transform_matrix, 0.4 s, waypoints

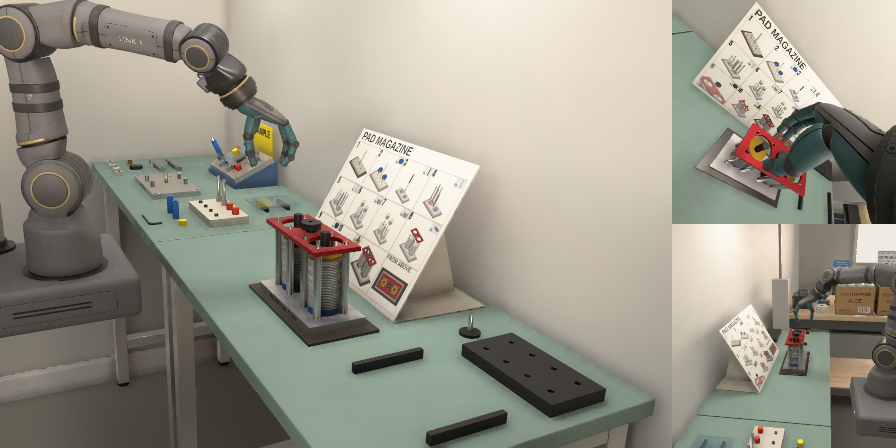R 385 -194 1106, 1 0 -100, 99 -14 1, 40, tips 12 13 104, 20 66 105, 5 66 106. Base. Camera -56 -1267 1340, 45 84 -29, 88 -47 3
matrix: 0.143 0.990 0.010 0.385 0.990 -0.143 -0.004 -0.194 -0.003 0.011 -1.000 1.106; gripper: 0.040; thumb: 0.012 0.013 0.104; index: 0.020 0.066 0.105; middle: 0.005 0.066 0.106
base: 0.000 0.000 0.000

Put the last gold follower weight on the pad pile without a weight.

matrix: 0.142 0.990 0.001 0.382 0.990 -0.142 -0.003 -0.193 -0.003 0.002 -1.000 1.109; index: 0.020 0.066 0.106
